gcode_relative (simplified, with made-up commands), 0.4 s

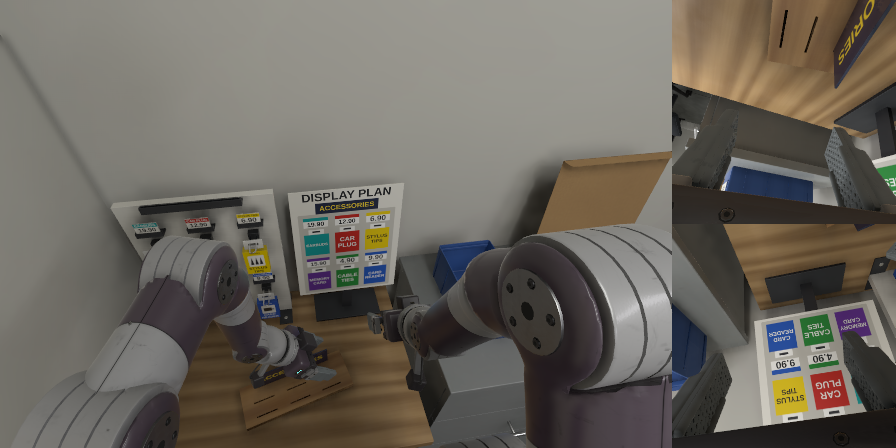R 370 -191 1048, 61 0 -80, 0 100 0, 94. L 378 -35 898, 15 -59 -80, 97 24 0, 74. Base. Camera 24 -20 1649, 73 -10 -68, -14 -99 0

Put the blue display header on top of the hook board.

T1 G91 G1 X-1.0 Y2.7 Z0.6 A-0.2 B-0.1 C0.0 S94.0
T2 G91 G1 X-0.9 Y1.1 Z0.4 A-0.2 B-0.1 C0.0 S74.0
M100 (base) 2.9 38.9 0.0
